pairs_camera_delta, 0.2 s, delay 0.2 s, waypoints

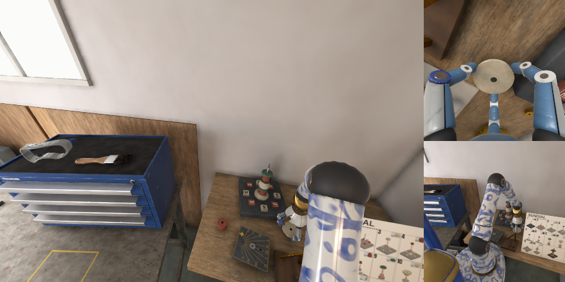R 375 420 710, 2 86 51, 13 -51 85, 68, tips 0 -43 146, 36 20 146, -37 20 146. Base. Camera 771, 0 -85 -53

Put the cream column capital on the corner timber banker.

position x=+0 y=+6 z=+3 rotation rx=+0.1 ry=+0.0 rz=+0.0 grip=+2 thumb thumb_x=+0 thumb_y=-1 thumb_z=+0 index index_x=+1 index_y=+1 index_z=+0 middle middle_x=-1 middle_y=+1 middle_z=+0 | base forward=+0 left=+0 turn_left=+0.0
